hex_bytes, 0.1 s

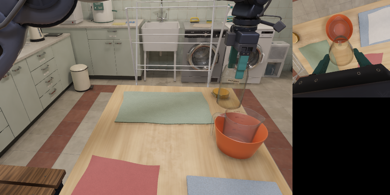R 275 238 572, 0 100 0, -11 0 -99, 75. Camera 560, -1 50 86, 100 3 0

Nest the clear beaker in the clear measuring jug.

8B0804864800800800681
